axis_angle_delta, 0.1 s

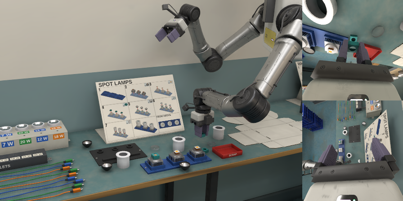R 555 8 493, 63 50 -60, 56 -82 -10, 94. L 374 139 88, 0 0 -100, -79 -61 0, 26. Base. Camera 478 1697 746, 8 -95 -31, -100 -8 1

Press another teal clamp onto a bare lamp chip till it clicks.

right position: 0.0 0.0 0.0; rotation: -0.94 -0.17 -0.30 0.1
left position: 1.1 5.3 -0.1; rotation: 0.00 0.00 -1.00 5.5; gripper: 1.6
base: 0.0 0.0 0.0
